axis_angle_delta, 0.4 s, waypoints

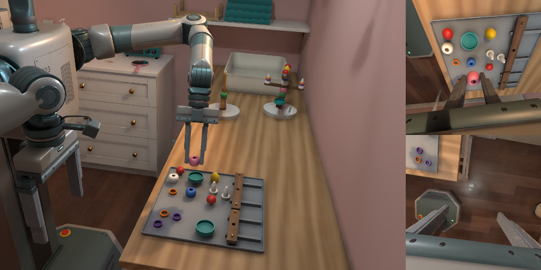R 343 -410 226, 0 0 -100, 0 -100 0, 128. L 547 -1 127, 4 -42 -91, 100 7 0, 35. Base. Camera 685 -894 698, -11 88 -47, 99 16 5

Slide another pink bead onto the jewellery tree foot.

right position: 0.0 0.0 0.0; rotation: -0.99 -0.14 0.09 0.1
left position: 0.7 16.2 4.6; rotation: 0.68 0.65 -0.34 0.3; gripper: 2.0
base: 0.0 0.0 0.0
